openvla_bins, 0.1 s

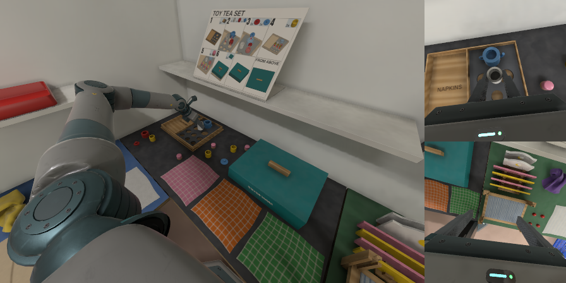R 474 182 162, 0 74 67, 79 41 -46, 128. L -83 -110 956, 37 36 86, 73 45 -51, 40. Base. Head 38 42. Camera 1392, 0 -74 -67

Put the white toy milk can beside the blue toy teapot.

128 128 128 128 128 128 255 123 125 134 128 128 128 70 128 128 128 128 128
